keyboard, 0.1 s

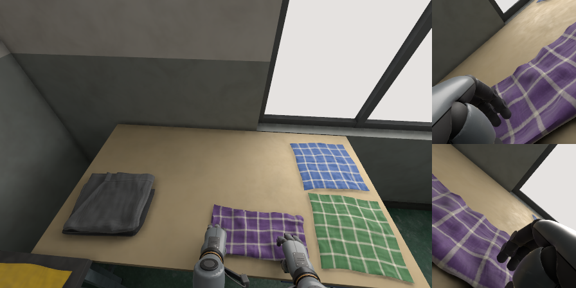R 222 718 189, 2 97 25, 9 -25 96, 37, tips 17 20 123, 26 74 124, 6 74 124, -15 74 121. L 10 722 217, 1 99 13, -9 13 -99, 38, tips 17 -20 123, 26 -74 125, 6 -74 124, -15 -74 121. Base. Head 5 45. Camera 1503, 0 72 70, 100 0 0

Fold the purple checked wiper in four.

R> f2 L> d1 f2
